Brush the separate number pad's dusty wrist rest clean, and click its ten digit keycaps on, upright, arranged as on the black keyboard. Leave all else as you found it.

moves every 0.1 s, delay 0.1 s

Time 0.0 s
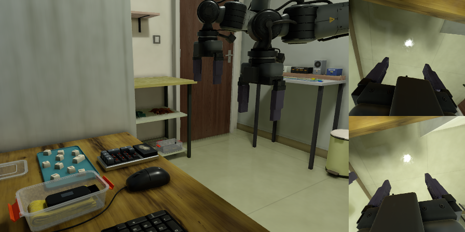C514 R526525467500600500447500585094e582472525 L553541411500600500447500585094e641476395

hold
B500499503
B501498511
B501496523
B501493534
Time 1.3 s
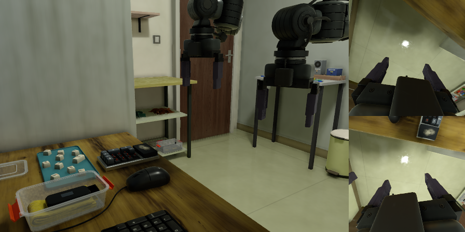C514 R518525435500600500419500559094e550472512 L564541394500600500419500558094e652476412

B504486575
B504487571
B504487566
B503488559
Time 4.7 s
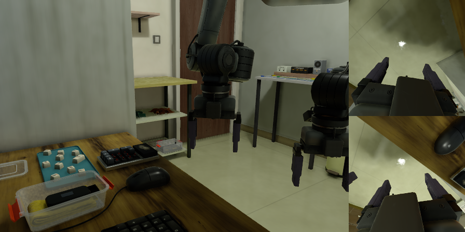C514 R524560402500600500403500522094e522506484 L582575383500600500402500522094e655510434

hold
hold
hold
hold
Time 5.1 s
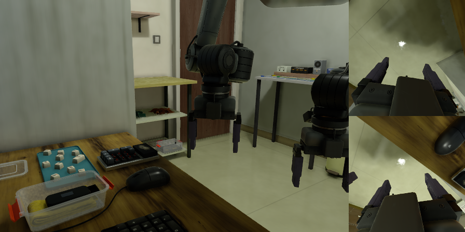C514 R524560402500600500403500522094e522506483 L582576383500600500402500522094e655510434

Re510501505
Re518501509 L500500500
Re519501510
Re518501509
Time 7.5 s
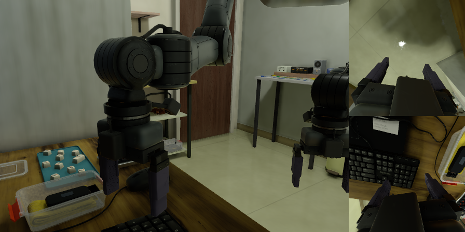C514 R482559342501600501418500557094e523497422 L582575382500600500402500522094e656510434

hold
hold
hold
R494500504500502500460
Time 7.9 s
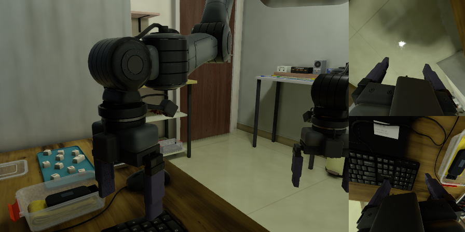C514 R482559341500600500418500558094e522495419 L582576383500600500402500522094e655510434

R486499508501504499500
R475499515502507499500
R467499520502510498500
R462499524503511497500
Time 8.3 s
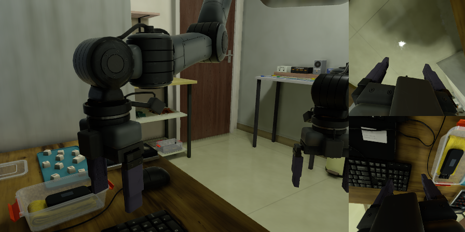C514 R474559345502600502423500564069e519495420 L582576383500600500402500522094e655510434

R461499524503511497500
R460498524503511497500
R461499524503511497500
R462499523503511497500
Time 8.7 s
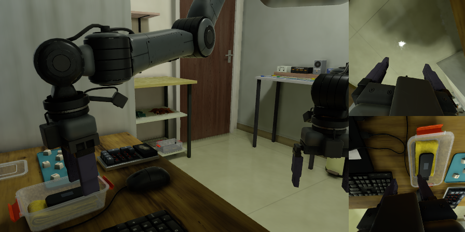C514 R456558356507600506435500576054e511492420 L582576383500600500402500522094e655510434

R465499521502511498500
R473499516502508498500
R483500511501505499500
R492499505
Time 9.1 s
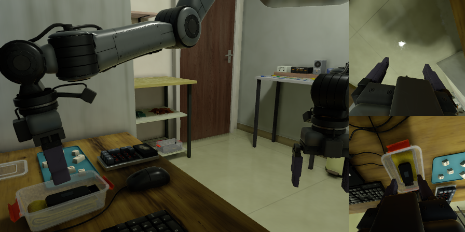C514 R443558364512599508447500585054e501486419 L582576383500600500402500522094e655510434

hold
hold
hold
R502507497501499499500
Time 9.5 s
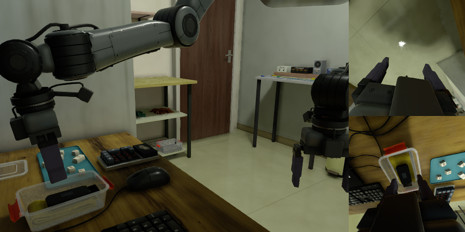C514 R442558365512599507448500585054e500485419 L582576383500600500402500522094e655510434

R504515494501497499500
R504521494500497500500
R504525496500497500500
R504523499
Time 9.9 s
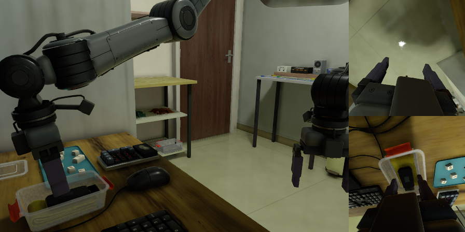C514 R443565363513599509445500583054e499482416 L582576383500600500402500522094e655510434

R502517500499500500481
R501511501
R500506501
R500502500
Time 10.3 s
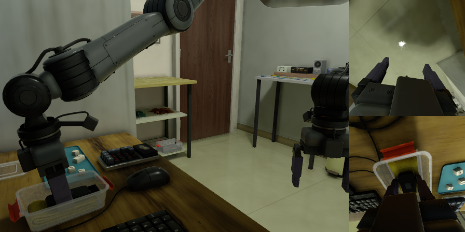C514 R444572363513599508444500583044e496478414 L582576383500600500402500522094e655510434

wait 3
R500500500500500500490
hold
hold
R500493500
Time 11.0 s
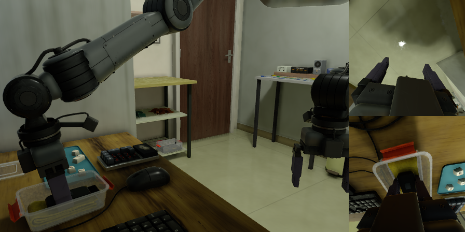C514 R444572363513599508444500583042e496477414 L582576383500600500402500522094e655510434

R500485500500500501500
R502479502499500504500e522525511
R504475503496500506500e526531517
R506476503495500507500
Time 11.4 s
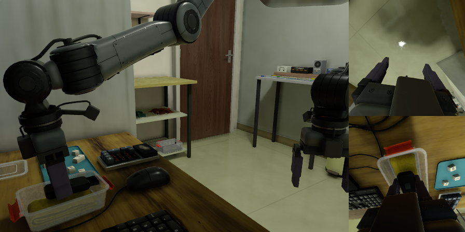C514 R444565364509599506444500583042e501484417 L582576383500600500402500522094e655510434

R505481503496500507500
R503488501497500505500
R501495500
hold
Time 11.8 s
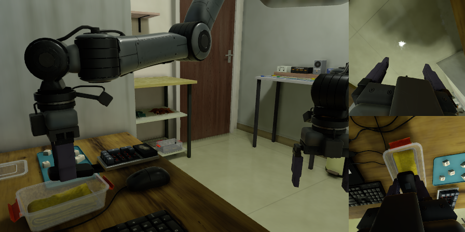C514 R446558364500600500444500583042e509494425 L582576383500600500402500522094e655510434

hold
hold
B496502500
B487506500
B475512500
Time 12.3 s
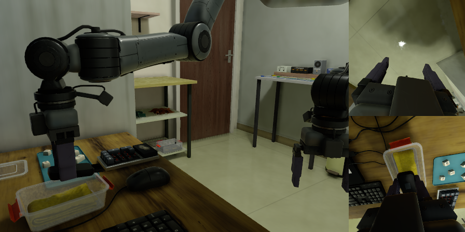C514 R446558364500600500444500583042e509494425 L582575383500600500402500522094e656510435

R503502504 B463518500
B454523499
B448526499
B446527500
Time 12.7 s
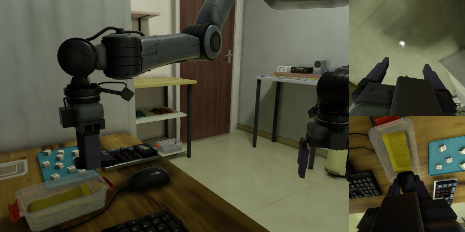C514 R457558378500600500444500583042e520494438 L592576396500600500403500522094e666510447

B448526500
B452523500
B459520500
B469515500
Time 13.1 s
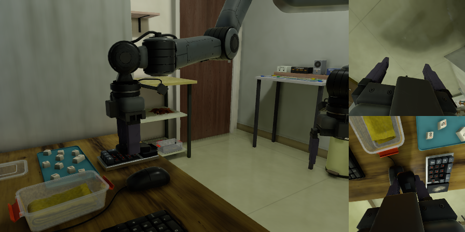C514 R474558398500600500444500583042e536494458 L609576416500600500403500522094e682510467

B482509500
B494503500
hold
hold
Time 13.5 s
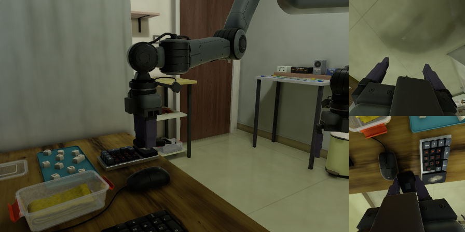C514 R480558407500600500444500583042e543494466 L616576425500600500403500522094e689510475

hold
hold
hold
hold
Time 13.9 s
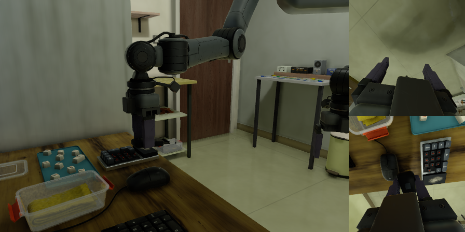C514 R479558406500600500444500583042e542494466 L615576424500600500403500522094e689510475

R497500506497500504500
R494500512494500508500
R492500518493501512500
R490498520491501514500
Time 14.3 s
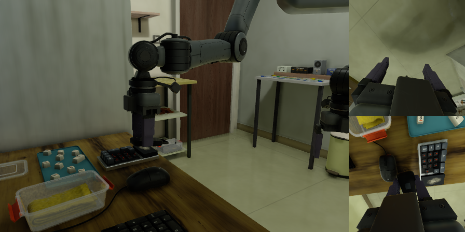C514 R478558408494600496444500583042e545498470 L615576423500600500403500522094e689510475

R489498520491501514500
R489498521491501514500
R489497521491501515500
R490497521491501515500
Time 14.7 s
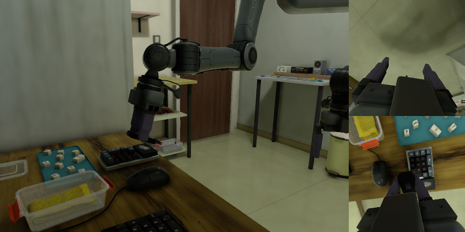C514 R473557417474595483446500584042e558505480 L615576424500600500403500522094e689510475

R490497521491501515500
R490497521491501515500
R491501518492501512500
R493506513494500509500
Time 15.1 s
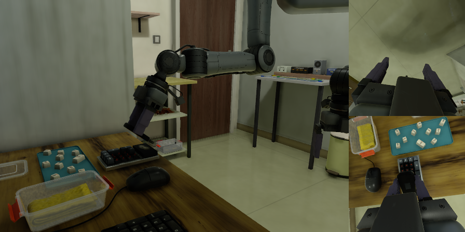C514 R469555426453583471447500585042e574508484 L615576424500600500403500522094e689510475

R496509506497500506500
R499510502
R497507498
R493503495
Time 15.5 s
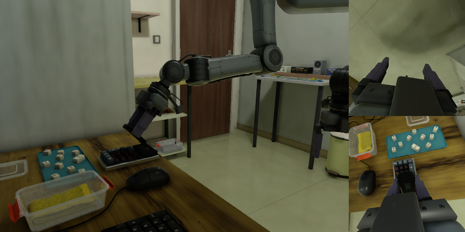C514 R467559430446577466447500585042e579508485 L615576424500600500403500522094e689510475

R491500494
R491500494
R491500495
R491500495
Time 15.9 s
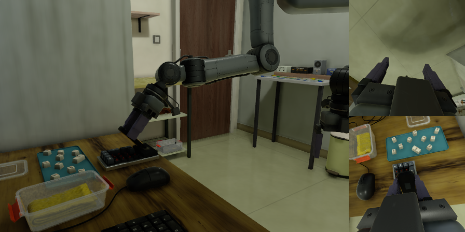C514 R463559428446577466447500585042e575508483 L615576424500600500403500522094e689510475

R491500494
R492499494
R495493496
R498488499
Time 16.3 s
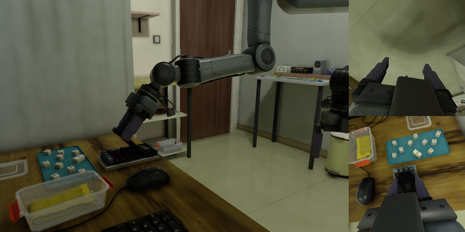C514 R460559425446577467447500585042e571507481 L615576424500600500403500522094e689510475

R505489503
R512492506
R519498505
R522502502e520500502
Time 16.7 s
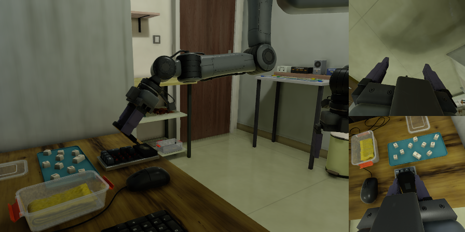C514 R462555426446577466447500585042e573507482 L615576424500600500403500522094e689510475

R517506500e516499501
R510508499
R504509500
R501509499
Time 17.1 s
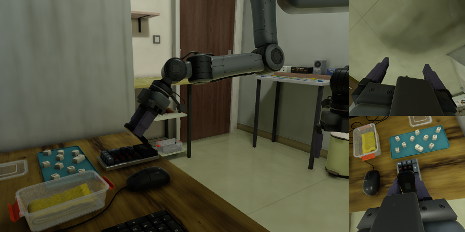C514 R469557427446577467447500585042e580507484 L615576424500600500403500522094e689510475

R497506497
R492501495
R490499495
R491500495
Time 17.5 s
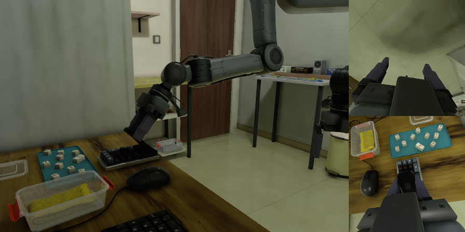C514 R468559426446577467447500585042e578507483 L615576424500600500403500522094e689510475

R492500495
R492500494
R491500494
R491499495
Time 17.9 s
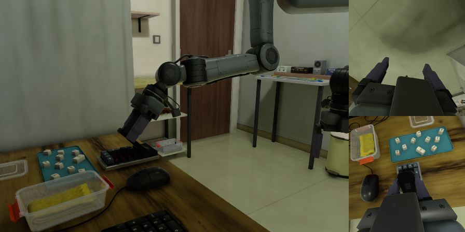C514 R464559423446577467447500585042e574507481 L615576424500600500403500522094e689510475

R494493497
R499489498
R505489502
R510492506
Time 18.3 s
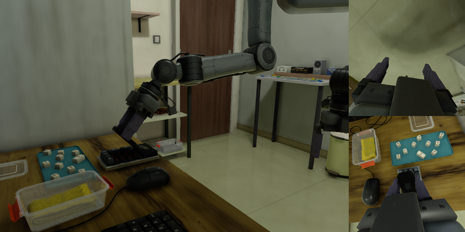C514 R461557422446577466447500585042e572507480 L615576424500600500403500522094e689510475

R509496506
hold
hold
R499500499
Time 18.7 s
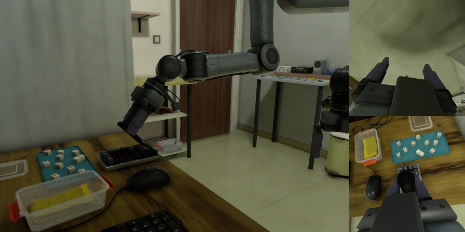C514 R465555424446577467447500585042e575507482 L615576424500600500403500522094e689510475

hold
hold
R505501508
R509503515
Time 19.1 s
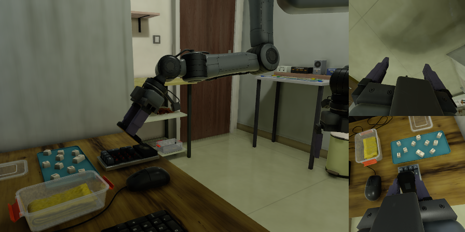C514 R464555423446577467447500585042e575507482 L615576424500600500403500522094e689510475

R510507514
R506509508
R502508503
R499508501
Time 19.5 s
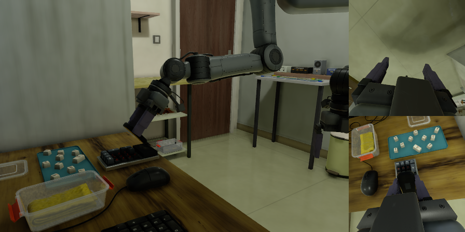C514 R468557429446577466447500585042e579508484 L615576424500600500403500522094e689510475

R496506498
R493502496
R492500494
R492500494
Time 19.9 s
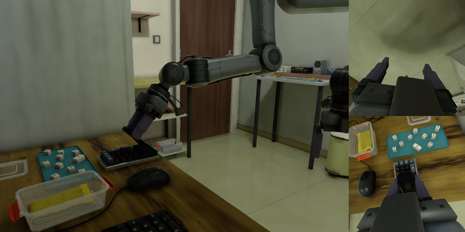C514 R466559428446577467447500585042e578508484 L615576424500600500403500522094e689510475

R491500495
R492500495
R492499495
R492498495
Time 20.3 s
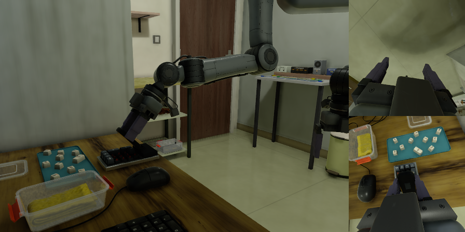C514 R463560426446577467447500585042e574507482 L615576424500600500403500522094e689510475

R494494496
R498489498
R504488503
R509492507
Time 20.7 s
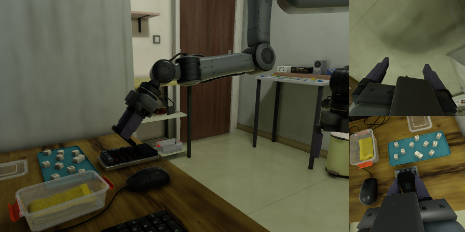C514 R460557424446577466447500585042e571507481 L615576424500600500403500522094e689510475

R508497505
hold
hold
R499499500
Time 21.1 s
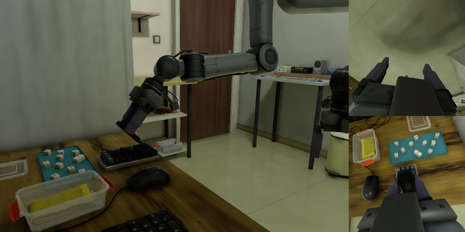C514 R463555426446577466447500585042e574507483 L615576424500600500403500522094e689510475

R501500500500500499500
R504501495502500496500
R508502490505499492500
R510502485508499488500
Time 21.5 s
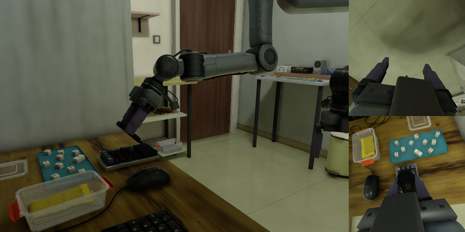C514 R464555425448579467447500585042e573507482 L615576424500600500403500522094e689510475

R512503483509499486500
R514503482509499485500
R515503483509500486500
R514503483509500486500
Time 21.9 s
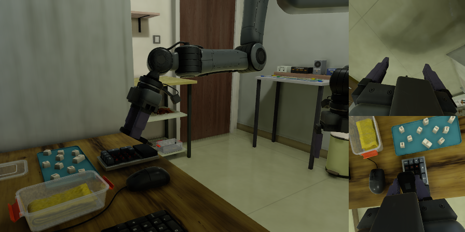C514 R469556418465591477446500584042e562506479 L615576424500600500403500522094e689510475

R514502483509499485500
R514502483509499485500
R514502484509499486500
R512501486508499488500
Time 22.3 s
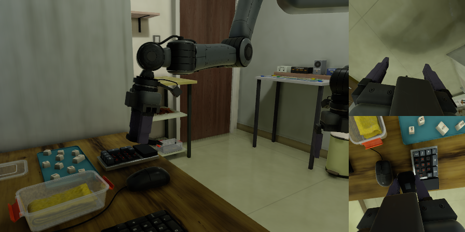C514 R475557410486599491445500584042e549500473 L615576424500600500403500522094e689510475

R509500489506499490500
R506500494503500494500
R502500498501500498500
hold
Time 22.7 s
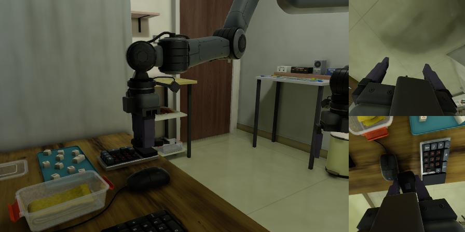C514 R479558406500600500444500583042e542494466 L615576423500600500403500522094e689510475

hold
B501499500
B507497500
B518491500
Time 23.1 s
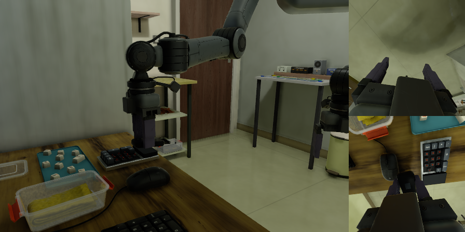C514 R479558406501600500444500583042e542494465 L615576424500600500403500522094e689510475

B531485500
B541480501
B549476501
B553474501
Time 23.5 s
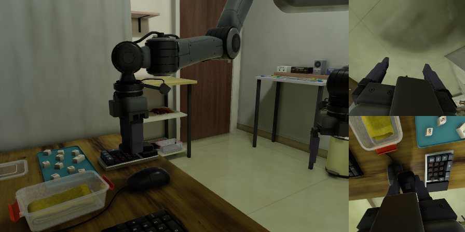C514 R471558395500600500444500583042e534494455 L607576413500600500403500522094e680510465

B554473500
B551475500
B545478500
B536482501
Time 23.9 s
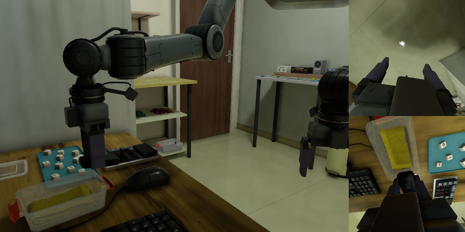C514 R454558374500600500444500583042e517494435 L590575393500600500402500522094e664510444

B525487501
B513494500
hold
hold
